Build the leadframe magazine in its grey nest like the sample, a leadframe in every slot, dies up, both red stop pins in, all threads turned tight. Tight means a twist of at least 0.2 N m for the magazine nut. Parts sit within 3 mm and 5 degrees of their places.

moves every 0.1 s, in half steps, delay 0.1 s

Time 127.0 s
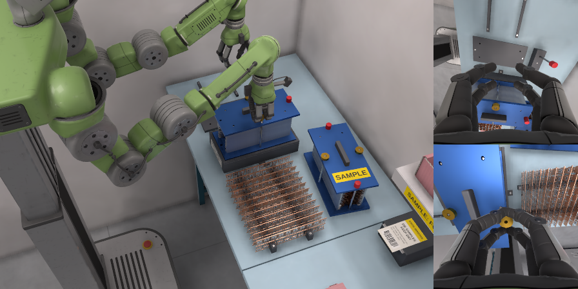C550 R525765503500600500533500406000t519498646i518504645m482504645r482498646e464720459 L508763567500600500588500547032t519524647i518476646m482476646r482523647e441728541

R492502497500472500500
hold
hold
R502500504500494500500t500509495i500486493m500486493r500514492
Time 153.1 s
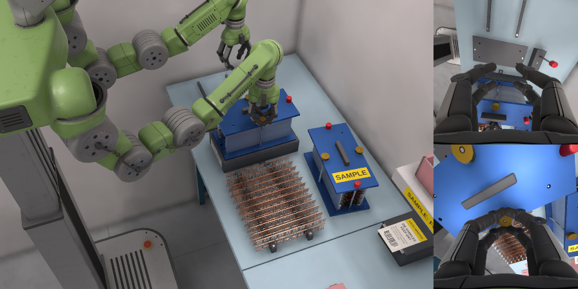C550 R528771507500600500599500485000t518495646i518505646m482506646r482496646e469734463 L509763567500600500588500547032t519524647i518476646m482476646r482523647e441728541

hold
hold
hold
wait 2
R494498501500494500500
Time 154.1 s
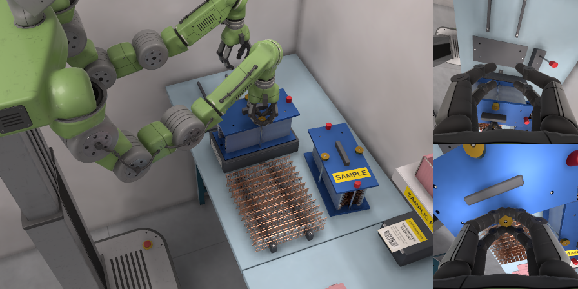C550 R527771507500600500599500510000t519494646i518506646m482506646r482494646e468733463 L508763567500600500588500547032t519524647i518476646m482476646r482523647e441728541

R496498500502374499500i500508501m500507501
R496498500500374500500m500507501r500495501
R496498500500376500500
R497498499500376500500t500499500m500501500
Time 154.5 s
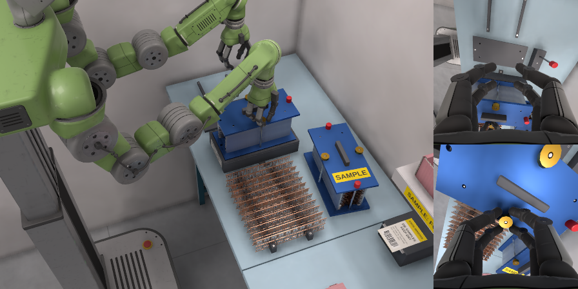C550 R527771507500600500555500583011t519487647i518514646m482514647r482486647e467730462 L508763567500600500588500547032t519524647i518476646m482476646r482523647e441728541

R499500498500378500500
R498498496500378500500m500499500
R496498497500378500500
R496498497500376500500
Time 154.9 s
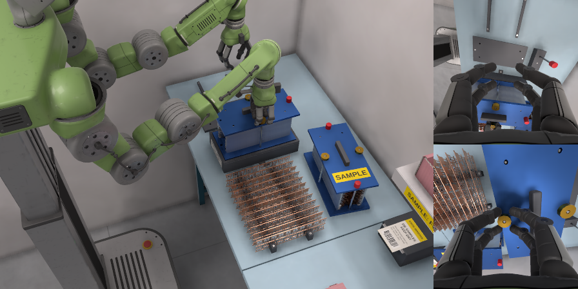C550 R527771507500600500471500596012t519486647i518514646m482515647r482485647e466726462 L508763567500600500588500547032t519524647i518476646m482476646r482523647e441728541

R497500499500376500500
R499498498502378499500
R499498498503378501500e505492502
R498498496500378500500e506502503
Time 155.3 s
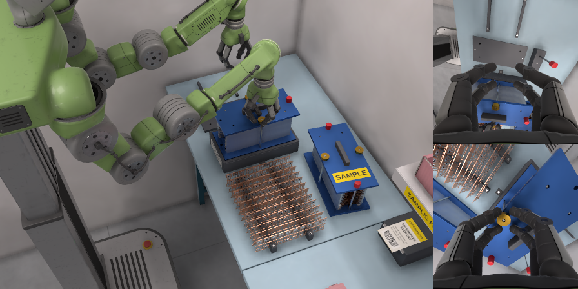C550 R527771507500600501408499539012t519486647i518514646m482514647r482486647e466722461 L508763567500600500588500547032t519524647i518476646m482476646r482523647e441728541

R498498496500378500500e505500504
R497498499500378500500e504498503
R497498499502376499500e504500503
R496498497502376499500e504502503
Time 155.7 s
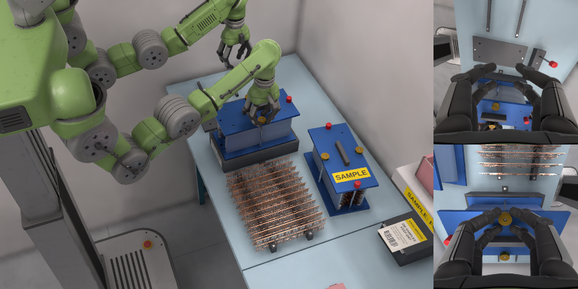C550 R527771507499600500411499454012t519486647i518514646m482514647r482486647e466721461 L508763567500600500588500547032t519524647i518476646m482476646r482523647e441728541

R498498496500378500500e504498503
R498498496500378500500e504500503
R497498499502376499500e504502503
R497500499502376499500e503500501
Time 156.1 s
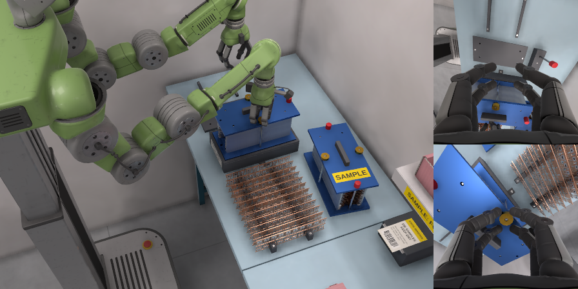C550 R527771507499600500479499402013t519486647i518514647m482514647r482486647e466722461 L508763567500600500588500547032t519524647i518476646m482476646r482523647e441728541

R499498498500378500500e504498503
R498498496500378500500i500499500e504498503
R496498497500386500500e503498501
R496498497502426499500
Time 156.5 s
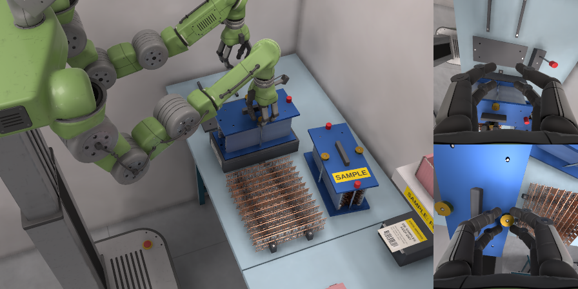C550 R527771507500600499562500421013t519486647i518514647m482514647r482486647e466722461 L508763567500600500588500547032t519524647i518476646m482476646r482523647e441728541

R496500497500470500500
R498500496
hold
R499498498t500504500i500497500m500497500r500503500
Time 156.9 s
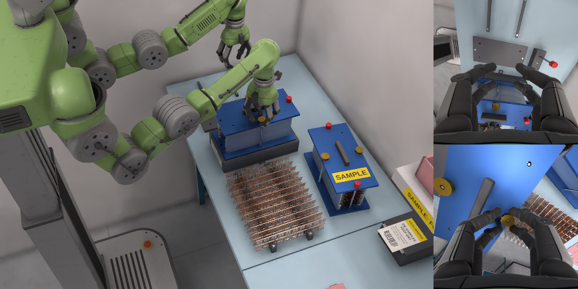C550 R527771507500600499578500437012t519486647i518514647m482514647r482486647e466721461 L508763567500600500588500547032t519524647i518476646m482476646r482523647e441728541

R499498498502504499500t500506500i500495500m500495500r500505500
R499498498502508499500m500495500r500505500
R496498497500510500500t500506500i500495500m500495500r500506500
R496498497500512500500t500505500i500495500m500499500r500506500
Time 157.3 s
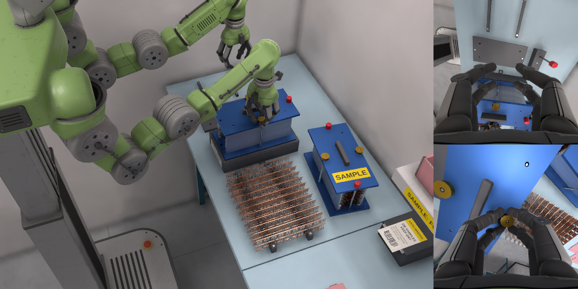C550 R527771507500600500576500435003t519491647i518510647m482511647r482490647e466721461 L508763567500600500588500547032t519524647i518476646m482476646r482523647e441728541

R497498499500514500500i500495500r500506500
R497500499500524500500t500503498i500495497m500494497r500504497
R497500499500558500500t500507495i500489494m500487494r500509494
R496500497500594500500t500502498i500496497m500493497r500502498
